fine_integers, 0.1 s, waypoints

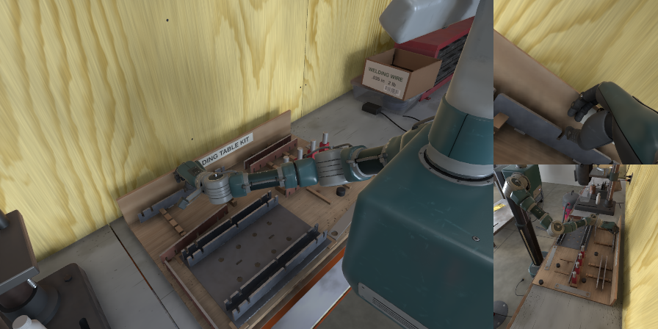R 738 0 90, 59 -4 -81, 81 -5 59, 14, tips 15 32 124, 24 62 125, 6 61 125, -10 40 66, -21 39 60. Base. Camera 22 350 749, 58 -53 -62, -70 -71 -6
73806,42,8977,19110,17958,5820,1450,1510,3184,12446,2356,6188,12549,612,6080,12501,-972,4020,6609,-2102,3891,5997,0,0,0

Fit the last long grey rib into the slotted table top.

73936,-70,7463,19121,17963,5794,1484,1524,3189,12448,2357,6216,12558,612,6283,12602,-984,4089,6458,-2158,3892,6007,-49,-30,3
